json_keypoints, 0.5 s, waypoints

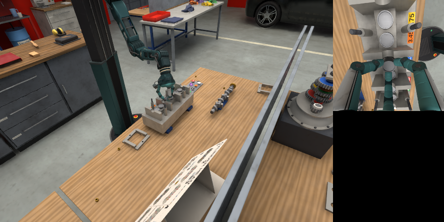R 496 -316 155, -1 -6 -100, -59 81 -4, 27, tips 0 -21 152, 20 11 152, -19 11 152. Base. Camera 791 -1145 799, -26 72 -65, 95 30 -6
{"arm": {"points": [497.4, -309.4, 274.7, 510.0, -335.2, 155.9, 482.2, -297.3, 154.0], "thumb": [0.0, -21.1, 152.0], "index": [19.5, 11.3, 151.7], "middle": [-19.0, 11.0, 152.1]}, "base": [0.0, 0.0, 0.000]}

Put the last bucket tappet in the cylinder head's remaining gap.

{"arm": {"points": [497.2, -308.6, 271.0, 505.6, -328.7, 151.8, 486.2, -302.3, 150.5], "thumb": [0.0, -17.1, 151.1], "index": [14.5, 8.3, 149.7], "middle": [-14.0, 8.0, 150.0]}, "base": [0.1, 0.0, 0.000]}
